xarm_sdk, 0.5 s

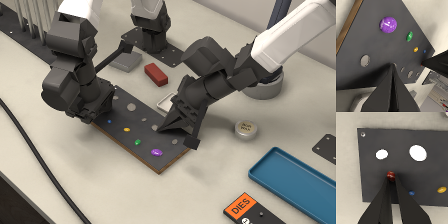R 317 -195 29, -16 -4 -99, -24 97 0, 12. L 284 -57 29, 30 -62 -73, 32 -65 69, 0. Camera 830 493 816, -52 -50 -69, -69 72 -1
right.set_servo_cartesian([317.3, -194.5, 29.4, -179.9, -9.4, -166.2])
right.set_gripper_position(131)
left.set_servo_cartesian([284.0, -56.6, 29.3, 136.6, 0.1, 25.7])
left.set_gripper_position(0)

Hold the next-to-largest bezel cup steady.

right.set_servo_cartesian([304.7, -171.8, 53.0, -178.6, -6.0, -189.2])
right.set_gripper_position(0)
left.set_servo_cartesian([284.0, -56.5, 29.2, 136.6, 0.0, 25.6])
